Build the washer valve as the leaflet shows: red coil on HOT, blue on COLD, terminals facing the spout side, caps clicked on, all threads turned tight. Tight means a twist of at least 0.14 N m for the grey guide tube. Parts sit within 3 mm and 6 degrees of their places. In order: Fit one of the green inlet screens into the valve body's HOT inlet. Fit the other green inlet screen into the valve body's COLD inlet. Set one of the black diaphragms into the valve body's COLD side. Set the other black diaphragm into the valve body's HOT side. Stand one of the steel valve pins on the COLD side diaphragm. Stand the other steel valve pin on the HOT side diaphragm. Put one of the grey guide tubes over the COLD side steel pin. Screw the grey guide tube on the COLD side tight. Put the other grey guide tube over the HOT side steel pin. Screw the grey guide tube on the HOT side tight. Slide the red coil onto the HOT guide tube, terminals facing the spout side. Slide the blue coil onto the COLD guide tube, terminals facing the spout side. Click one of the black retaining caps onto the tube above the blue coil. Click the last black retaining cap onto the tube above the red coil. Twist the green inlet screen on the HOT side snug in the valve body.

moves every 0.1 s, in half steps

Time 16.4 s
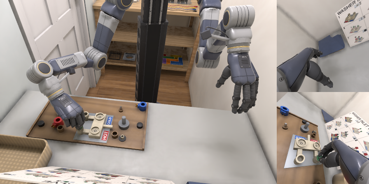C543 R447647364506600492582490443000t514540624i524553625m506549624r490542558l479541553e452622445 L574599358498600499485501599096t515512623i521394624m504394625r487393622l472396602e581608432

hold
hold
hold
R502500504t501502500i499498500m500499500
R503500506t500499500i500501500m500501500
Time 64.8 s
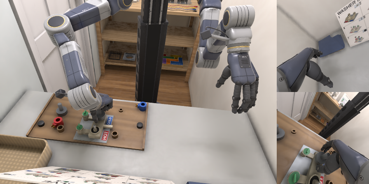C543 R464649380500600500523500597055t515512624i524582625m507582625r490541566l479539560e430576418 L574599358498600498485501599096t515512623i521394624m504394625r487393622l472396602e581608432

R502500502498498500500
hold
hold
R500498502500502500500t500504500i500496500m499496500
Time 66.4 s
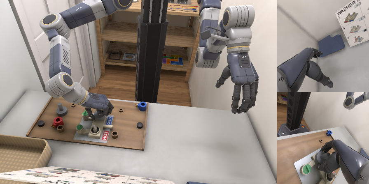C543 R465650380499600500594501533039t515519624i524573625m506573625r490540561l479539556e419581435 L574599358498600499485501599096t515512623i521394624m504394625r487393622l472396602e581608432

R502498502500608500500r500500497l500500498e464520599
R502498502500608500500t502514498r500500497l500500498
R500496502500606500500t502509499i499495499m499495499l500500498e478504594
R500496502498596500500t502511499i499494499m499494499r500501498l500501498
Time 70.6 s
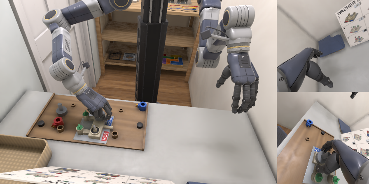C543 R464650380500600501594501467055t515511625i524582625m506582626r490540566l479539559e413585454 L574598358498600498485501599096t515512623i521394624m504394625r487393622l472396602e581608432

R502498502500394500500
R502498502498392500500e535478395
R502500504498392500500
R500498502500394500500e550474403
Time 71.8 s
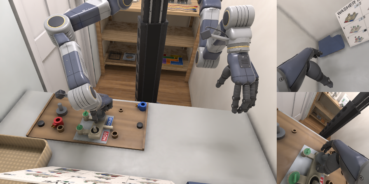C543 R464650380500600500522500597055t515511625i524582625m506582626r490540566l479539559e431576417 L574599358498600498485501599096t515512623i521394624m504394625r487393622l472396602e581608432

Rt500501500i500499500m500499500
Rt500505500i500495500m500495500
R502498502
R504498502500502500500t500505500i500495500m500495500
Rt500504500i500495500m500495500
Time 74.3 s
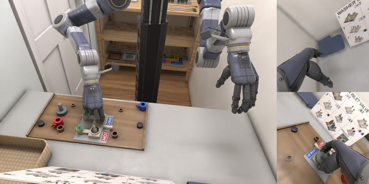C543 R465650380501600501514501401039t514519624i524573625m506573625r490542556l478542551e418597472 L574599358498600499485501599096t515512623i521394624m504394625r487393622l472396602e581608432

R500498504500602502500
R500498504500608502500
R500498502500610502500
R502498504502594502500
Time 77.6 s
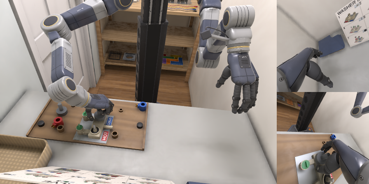C543 R465650380501600500573500569055t515512624i524582625m506582625r490540566l479539560e422581430 L574599358498600498485501599096t515512623i521394624m504394625r487393622l472396602e581608432

R500498504498398502500
R500498504500418502500
R500500502500444502500e529486463
R500500502500468500500
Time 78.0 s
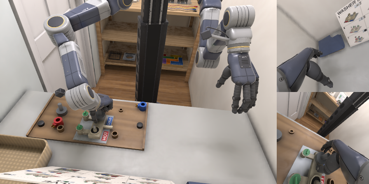C543 R465650380500600500527500596055t515512624i524582625m506582625r490540566l479539560e430577419 L574599358498600498485501599096t515512623i521394624m504394625r487393622l472396602e581608432

R500498502500484500500
hold
hold
Rt500501500i500499500m500499500
R504498504t500505500i500495500m500495500
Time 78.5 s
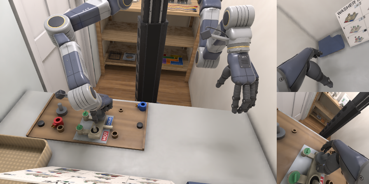C543 R464650380500600500523500597055t515512624i524582625m506582625r490540566l479539560e431576417 L574599358498600499485501599096t515512623i521394624m504394625r487393622l472396602e581608432

Rm500495500
R502498502500502500500t500505500i500495500m500495500
R502498502t500504500i500495500m500495500
Rt500504500i500495500m500495500
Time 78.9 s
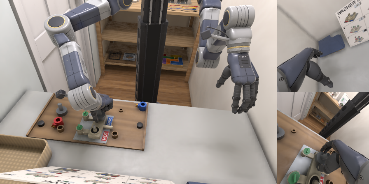C543 R465650380500600500524500597043t515517624i524576626m506575625r490540566l479539560e431576417 L574599358498600499485501599096t515512623i521394624m504394625r487393622l472396602e581608432

R502500502500504500500t500499500i500495500m500495500
R502498502500518500500i500494500m500499500
R502498502498536500500t500504499i499498499m500498499
R502500502498566500500t500511499i499496499m500495498r500500498l500500498e473512532
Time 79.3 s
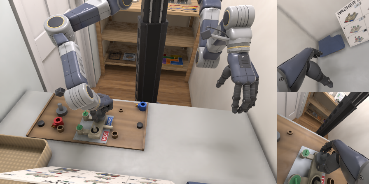C543 R465650380500600500537500593041t515516624i524572626m506573626r490540566l479539560e429577420 L574599358498600498485501599096t515512623i521394624m504394625r487393622l472396602e581608432

R502500502500594500500t501516498i499494499m500493498r500500497l501500497
R500498502500606500500i499493499r500500497e452524576
R500498502500608500500i499491498m500492498r500500497l501501497
R500498502500608500500r500500497e460526596
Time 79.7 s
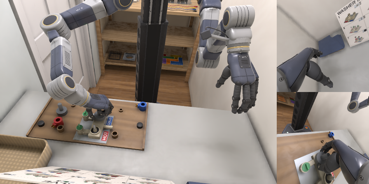C543 R465650380499600500590501543038t514518624i524572625m506572625r490540563l479539556e419582435 L574599358498600499485501599096t515512623i521394624m504394625r487393622l472396602e581608432

R500498502500608498500r500500497l500500498
R500498502500608500500t503515498r500500497l500500498e472516601
R500498502500608500500
R500498502500598500500r500501497l500501498e484496574
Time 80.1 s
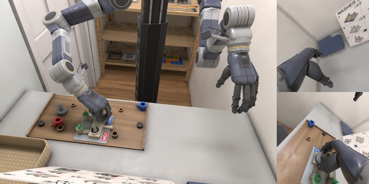C543 R465650380499600501593501464038t514518625i524572625m506572625r490540559l479540554e413586457 L574599358498600499485501599096t515512623i521394624m504394625r487393622l472396602e581608432

R500498504500586500500
R500498504500578500500e496500545
R503498506500576500500r499501499l500501499
R503498506500578500500e519544535
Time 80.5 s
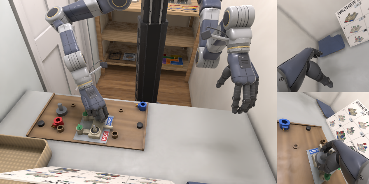C543 R465650380500600501555501416038t514519625i525572625m506572625r490541557l479541552e412586467 L574599358498600499485501599096t515512623i521394624m504394625r487393622l472396602e581608432

R503498506500582502500
R502498504500586502500r500501499l500500499
R502498504500596502500
R502498502500604502500
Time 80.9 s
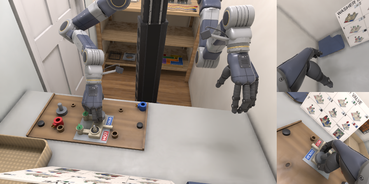C543 R465650380501600501502501400038t514519625i525572625m506573625r490542556l478542551e424605472 L574598358498600499485501599096t515512623i521394624m504394625r487393622l472396602e581608432

R502498502500608502500
R502498502500608502500
R500498504502590504500
R501500506502566504500
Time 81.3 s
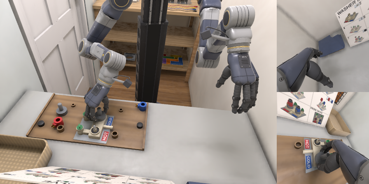C543 R465650380502600499431501428038t514518625i524571625m506572625r490542556l478541551e444622462 L574599358498600499485501599096t515512623i521394624m504394625r487393622l472396602e581608432

R503500506502538502500t504515497i498492499r500501500
hold
hold
R502498504500500502500
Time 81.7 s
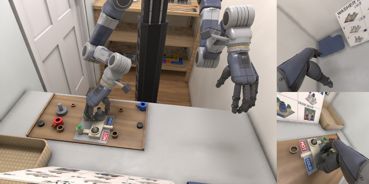C543 R465650380501600500416501446038t516519625i524572626m506572625r490543556l478541551e447623458 L574598358498600498485501599096t515512623i521394624m504394625r487393622l472396602e581608432

hold
Rt500514497i499491498
Rt500511498i499493498m500494498
Rt500504499i500497499m500498499
R500498504500498500500t500499500i500501500m500501500
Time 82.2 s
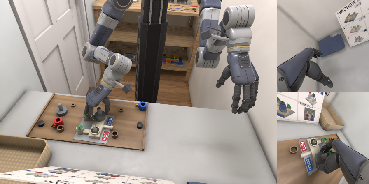C543 R465650380500600500416500446039t516518624i524573625m506572625r490543556l478541551e447623458 L574599358498600499485501599096t515512623i521394624m504394625r487393622l472396602e581608432

Rt500498500i500502500m500502500
R500498502500496500500t500497500i499503500m500503500
R500498502500478500500t500496500i499504500m500504500
R500498502500454500500t499494500i500508500m500508500r500500503l501498502
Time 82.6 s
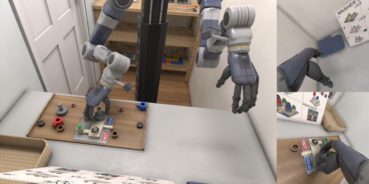C543 R465650380500600500420500440046t516515624i524576625m506576625r490543556l478541551e446623460 L575599358498600499485501599096t515512623i521394624m504394625r487393622l472396602e581608432

R498498502500428500500t499496500i500506500m500506500r500498506l501498505e450474554
R498498500498406500500t499498500r500499503l500499504
R500498502498398500500t499500500r500498505l500500503
R502498504500396500500r500499504l500500502e402412532
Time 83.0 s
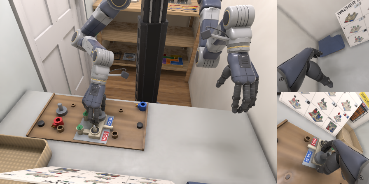C543 R465650380500600501482501402055t515511624i524582625m506582625r490541562l478540556e432614472 L574598358498600498485501599096t515512623i521394624m504394625r487393622l472396602e581608432

R502498504500402498500r500499504
R502498502500408498500l500500502
R500496500498414498500r500500502
R500496500498418498500l501500502
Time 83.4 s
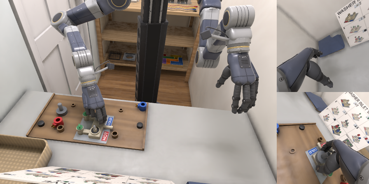C543 R465651381499600501548502412055t515511624i524582625m506582625r490540566l478539558e415592471 L574599358498600499485501599096t515512623i521394624m504394625r487393622l472396602e581608432

R500496498498422498500e478452458
R502496498498420498500
R502496500500416498500l500500501
R502496502500406500500
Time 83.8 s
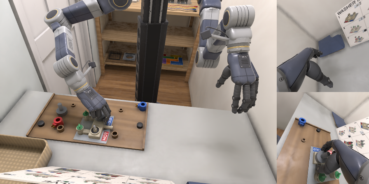C543 R464650380499600501590501456055t515511624i524582625m506582625r490541566l479539559e413586461 L574599358498600498485501599096t515512623i521394624m504394625r487393622l472396602e581608432

R504498502498398500500e517496412
R504498502498396500500
R502498502500396500500e529480395
R502500502500396500500
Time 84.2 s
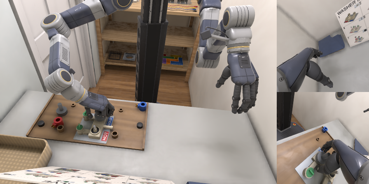C543 R465650380500600500597500523055t515511624i524582625m506582625r490541566l479539560e417584441 L574599358498600499485501599096t515512623i521394624m504394625r487393622l472396602e581608432

R502500502500396500500e544474404
R500498502498396500500
R500498502498404502500e548474424
R500500504500424502500
